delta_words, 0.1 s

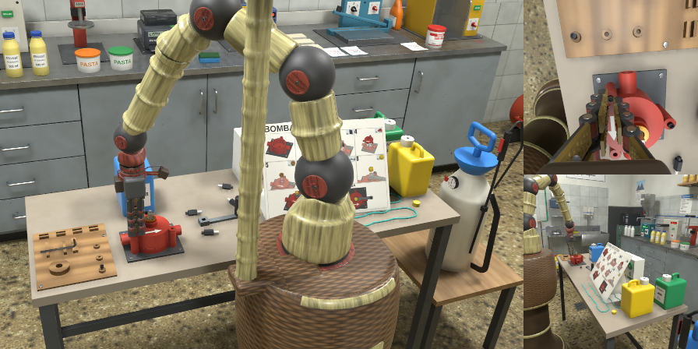R -290 928 1292, 0 100 0, -33 0 94, 7. Base. Camera 1012, 3 50 87, 100 -6 0

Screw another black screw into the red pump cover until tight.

R down 1 near 3 tipnear 1 cw 32 close 7 B500500500
